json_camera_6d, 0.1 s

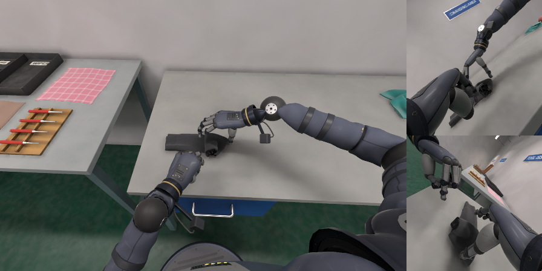R 43 10 641, -32 55 77, -94 -29 -18, 96, tips 15 -10 123, 21 103 125, 4 104 125, -13 105 121, -28 101 104. L -8 91 568, 30 3 95, -35 93 9, 0, tips 21 -44 80, 18 -48 125, 6 -43 75, -10 -40 66, -22 -38 60. Base. Head -12 52. Camera 1374, 0 -62 -79
{"right": {"position": [0.043, 0.010, 0.641], "rotation": [-0.122, 0.784, -0.609, -0.940, -0.289, -0.183], "gripper": 0.096, "thumb": [0.015, -0.010, 0.123], "index": [0.021, 0.103, 0.125], "middle": [0.004, 0.104, 0.125], "ring": [-0.013, 0.105, 0.121], "little": [-0.028, 0.101, 0.104]}, "left": {"position": [-0.008, 0.091, 0.568], "rotation": [0.886, 0.363, -0.289, -0.353, 0.931, 0.086], "gripper": 0.000, "thumb": [0.021, -0.044, 0.080], "index": [0.018, -0.048, 0.125], "middle": [0.006, -0.043, 0.075], "ring": [-0.010, -0.040, 0.066], "little": [-0.022, -0.038, 0.060]}, "base": [0.000, 0.000, 0.000], "head": [-0.209, 0.907]}

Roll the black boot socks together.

{"right": {"position": [0.043, 0.021, 0.655], "rotation": [-0.118, 0.785, -0.608, -0.940, -0.286, -0.187], "gripper": 0.096, "thumb": [0.015, -0.010, 0.123], "index": [0.021, 0.104, 0.125], "middle": [0.004, 0.104, 0.125], "ring": [-0.013, 0.105, 0.121], "little": [-0.028, 0.102, 0.104]}, "left": {"position": [-0.008, 0.091, 0.568], "rotation": [0.886, 0.363, -0.289, -0.353, 0.932, 0.087], "gripper": 0.000, "thumb": [0.021, -0.045, 0.080], "index": [0.017, -0.048, 0.124], "middle": [0.006, -0.043, 0.074], "ring": [-0.010, -0.040, 0.066], "little": [-0.023, -0.038, 0.060]}, "base": [0.000, 0.000, 0.001], "head": [-0.207, 0.906]}
